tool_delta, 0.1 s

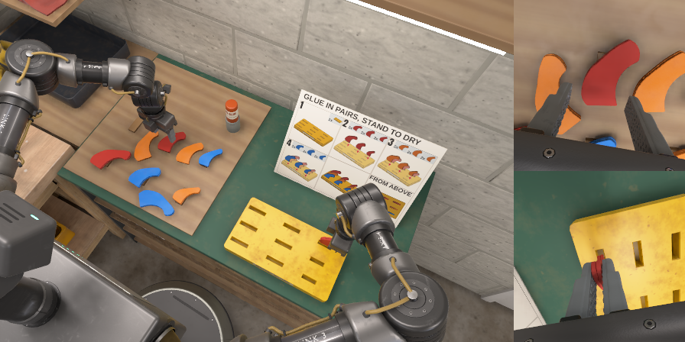R 232 1007 280, 0 100 0, -47 -1 -88, 9. L -293 1040 647, 0 100 0, 84 0 -54, 59. Base. Camera 1116, 1 90 44, 100 -1 0

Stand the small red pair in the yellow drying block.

R500500515500500500499 L501502528500500500500 B500500500
